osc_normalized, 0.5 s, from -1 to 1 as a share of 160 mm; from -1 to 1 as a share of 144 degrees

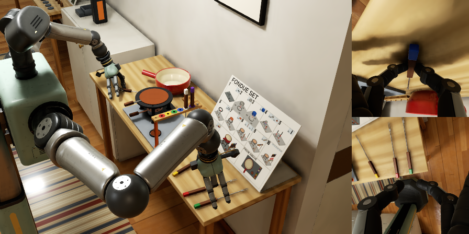R 485 -428 202, 25 24 -94, -17 -94 -28, 20, tips 0 -20 145, 23 98 133, 0 18 146, -23 103 129. L 555 509 18, 31 -34 -89, 71 70 -3, 8, tips 0 15 144, 23 -97 134, 0 -11 146, -23 -97 134. Base. Camera -68 -1207 1135, 39 71 -59, 87 -49 -1

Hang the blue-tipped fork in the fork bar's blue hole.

[0.000, 0.000, 0.000, 0.000, 0.000, 0.000, 0.68, 0.000, 0.000, 0.000, 0.000, 0.000, 0.000, 0.000, 0.000, 0.000, 0.000, 0.000, 0.000, 0.003, 0.001, 0.356, 0.007, -0.011, -0.010, 1.00, 0.000, 0.031, 0.013, 0.000, 0.067, 0.041, 0.000, -0.042, 0.019, 0.000, 0.025, 0.021, 0.000, 0.000, 0.000]
